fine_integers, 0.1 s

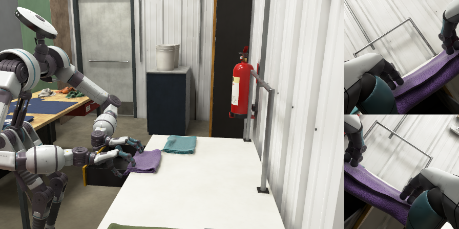R 677 -270 794, 71 6 -70, 70 6 71, 80, tips 21 8 153, 30 108 155, 6 108 155. L 676 -93 798, 70 -6 -71, -71 7 -71, 80, tips 21 -7 153, 30 -108 154, 6 -108 155. Base. Camera 1114 -1736 1502, -13 96 -26, 99 13 0
67671,-27044,79429,16892,18400,7623,7997,2121,785,15316,2998,10818,15489,598,10826,15498,67648,-9307,79769,-16849,18552,-7634,8014,2091,-733,15301,3027,-10771,15428,552,-10801,15478,0,0,0

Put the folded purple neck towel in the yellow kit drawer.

67669,-27067,79219,16698,18214,7911,7956,2128,796,15319,3000,10812,15493,642,10838,15455,67785,-9304,79609,-16668,18368,-7912,8003,2100,-745,15304,3021,-10773,15425,553,-10796,15482,-9,-18,0
